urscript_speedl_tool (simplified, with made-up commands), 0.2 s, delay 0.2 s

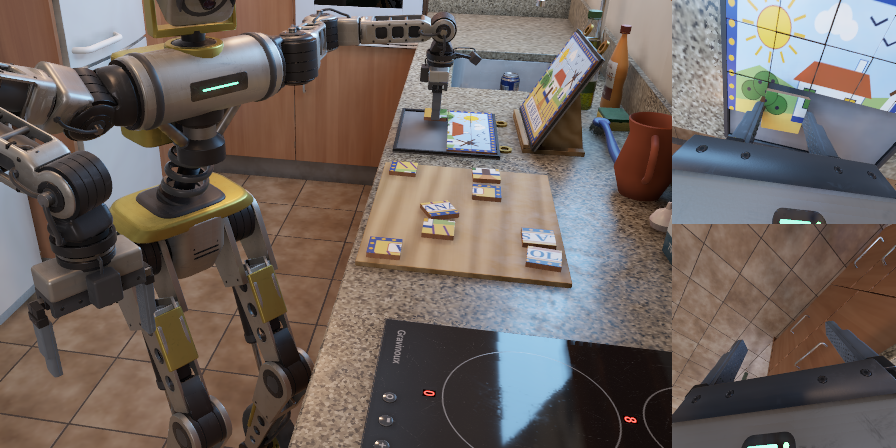R -275 512 655, 0 100 0, 72 0 69, 110. L 259 543 1643, 1 100 8, -16 8 -98, 55. Base. Camera 584, 1 47 88, 100 -1 0

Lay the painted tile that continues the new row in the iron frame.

right: speedl(in_tool([0.000, 0.000, 0.000, 0.00, 0.00, 0.00]), a=5)
right: rq_move(0)
left: speedl(in_tool([-0.001, 0.001, 0.020, 0.00, 0.00, 0.00]), a=5)
left: rq_move(141)
set_base([0.000, 0.000, 0.00])
